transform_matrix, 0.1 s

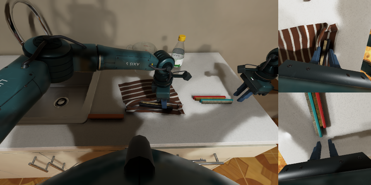R 497 -454 944, 1 14 -99, 100 0 1, 24. L 459 -110 947, -3 -17 -99, -98 18 0, 27. Base. Head 0 48. Camera 108 0 1402, 67 0 -74, 0 -100 0
right matrix: 0.002 1.000 0.008 0.497 0.990 -0.003 0.139 -0.454 0.139 0.008 -0.990 0.944; gripper: 0.024
left matrix: -0.176 -0.984 -0.029 0.459 -0.970 0.178 -0.168 -0.110 0.170 -0.001 -0.985 0.947; gripper: 0.027
base: 0.000 0.000 0.000
head: 0.002 0.838

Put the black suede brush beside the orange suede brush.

right matrix: 0.001 1.000 0.010 0.498 0.990 -0.003 0.142 -0.452 0.142 0.009 -0.990 0.935; gripper: 0.019
left matrix: -0.176 -0.984 -0.027 0.459 -0.970 0.178 -0.168 -0.110 0.170 -0.003 -0.985 0.943
head: 0.002 0.836
